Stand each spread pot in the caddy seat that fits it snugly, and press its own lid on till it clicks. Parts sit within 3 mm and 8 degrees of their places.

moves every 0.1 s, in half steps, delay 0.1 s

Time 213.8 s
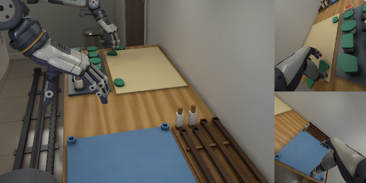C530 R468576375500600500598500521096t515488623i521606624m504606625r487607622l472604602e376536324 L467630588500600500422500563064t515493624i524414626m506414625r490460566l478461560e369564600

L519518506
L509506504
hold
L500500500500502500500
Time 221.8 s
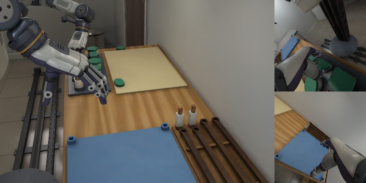C530 R468576375500600500598500521096t515488623i521606624m504606625r487607622l472604602e376536324 L433628535501600500530500595040t515481624i524426625m506426624r490457556l478458551e376566599

L500504502t503468491i498517497m500515496
L500504502t501489498i499506499m500505499
Lt500501500i500499500m500499500
Lt500503500i500497500m500497500
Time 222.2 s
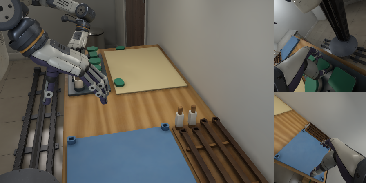C530 R468576375500600500598500521096t515488623i521606624m504606625r487607622l472604602e376537324 L433628536501600500530500595042t515482624i524425625m505425625r490457556l478458551e376566599

Lt500505500i500495500m500496500
Lt500507500i499493500m501493500r500502504l501502504
Lt500504500i499496500r500501503l500501503
Lt500501500i499500500m501499500r500502507l501502506
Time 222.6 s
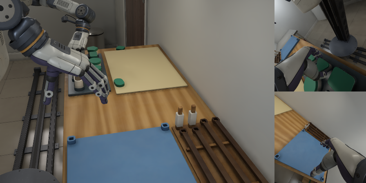C530 R468576375500600500598500521096t515488623i521606624m504606625r487607622l472604602e376537324 L433629536500600500530500595055t515488624i524418625m506419625r490458558l478459553e376566599

L500498500i500502500r500500504l500500503
L500486500t500499500r500500504l500500503
L502472500i500499500m500500501r500500502l500500502
L505460497i500499500r500500502
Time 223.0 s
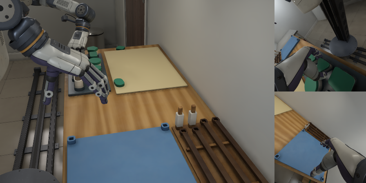C530 R468576375500600500598500521096t515488623i521606624m504606625r487607622l472604602e376536324 L433627536500600500530500595054t515488624i524420625m507419625r490459563l478460557e376566599

L512456492500502500500
L526466485500512500500r500500501l501500501
L541482478500522500500r500501501
L558494467500532500500
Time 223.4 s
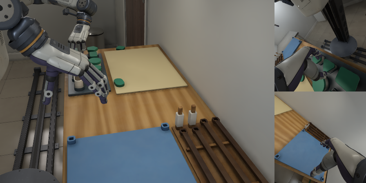C530 R468576375500600500598500521096t515488623i521606624m504606625r487607622l472604602e376536324 L438620533501600500537500593054t515488624i523419625m507418626r490459565l479460559e383565598

L570500460500538500500l500501501e611504458
L577502455500540502500e618502447
L577502455502540500500e613498440
Re498502500 L577500455502540500500
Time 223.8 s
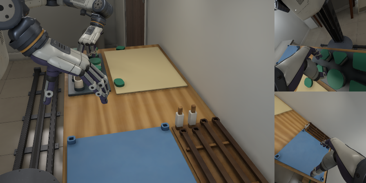C530 R468576375500600500598500521096t515488623i521606624m504606625r487607622l472604602e376536324 L451620526500600500558500582054t515488624i523419625m507418626r490460566l478461560e400565592

L577498457500540500500
L577498457500540500500
L577502457500540500500
L577502455500540498500
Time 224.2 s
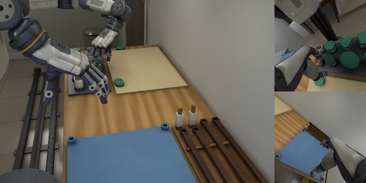C530 R468576375500600500598500521096t515488623i521606624m504606625r487607622l472604602e376536324 L468619517499600500580501560054t515488624i523419625m507418626r490460566l478461560e424565573

L575504457500540498500
L565526463502536498500
L551548470502528500500
L530562484502516500500
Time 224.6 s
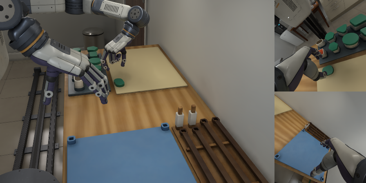C530 R468576375500600500598500521096t515488623i521606624m504606625r487607622l472604602e376536324 L480622510499600500592500540054t515488624i523419625m507419626r490460566l478461560e435566558

L513558495500506498500
L502542500
L500524500e500504498
L500510500
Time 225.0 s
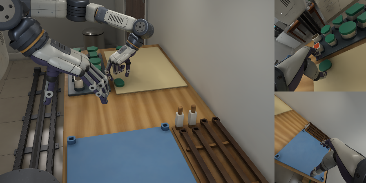C530 R468576375500600500598500521096t515488623i521606624m504606625r487607622l472604602e376536324 L483633508500600500593500536054t515488624i523419625m507419626r490460566l478461560e438572550

hold
hold
hold
hold
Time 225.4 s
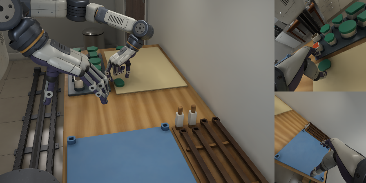C530 R468576375500600500598500521096t515488623i521606624m504606625r487607622l472604602e376536324 L483633508500600500593500536054t515488624i523419625m507419626r490460566l478461560e438572550

L500506500
L500514500
L498522500
L498524500t500495500i500505500m500505499
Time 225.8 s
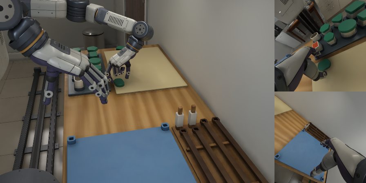C530 R468576375500600500598500521096t515488623i521606624m504606625r487607622l472604602e376536324 L483635508500600500593500536054t515488624i523419625m507419626r490460566l478461560e438572550

L500520500t500490500l501500499
L500512500t500496500m500504500l501500500
Lt501490499i500505499m500505499r500500499l500500499
Lt500502500i501500500m500500501r500500501l500499500
